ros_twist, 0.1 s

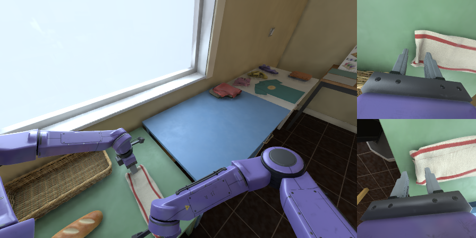R 229 69 828, 4 4 -100, 68 73 5, 40. L 434 292 828, -4 -4 -100, -68 -73 5, 40. Base. Head 9 41. Camera 133 13 1452, 74 11 -66, 15 -99 0

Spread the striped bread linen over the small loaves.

right_twist: {linear: {x: 0.001, y: -0.001, z: 0.023}, angular: {x: 0.00, y: 0.00, z: 0.00}}
right_gripper: {position: 0.040}
left_twist: {linear: {x: 0.001, y: -0.001, z: 0.024}, angular: {x: 0.00, y: 0.00, z: 0.00}}
left_gripper: {position: 0.040}
cmd_vel: {linear: {x: 0.000, y: 0.000}, angular: {z: 0.00}}
head: {pan: 0.00, tilt: 0.00}
